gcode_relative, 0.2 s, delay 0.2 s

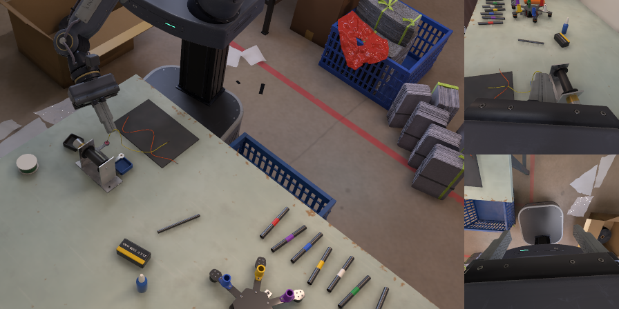R 352 -32 1030, 0 0 -100, 0 -100 0, 110. L 646 219 913, 37 80 -47, 91 -42 0, 0. Camera 1231 783 1882, -57 -23 -79, -52 84 13

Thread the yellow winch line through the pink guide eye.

T2 G91 G1 X0.0 Y0.0 Z0.0 A0.0 B0.0 C0.0 S1.1
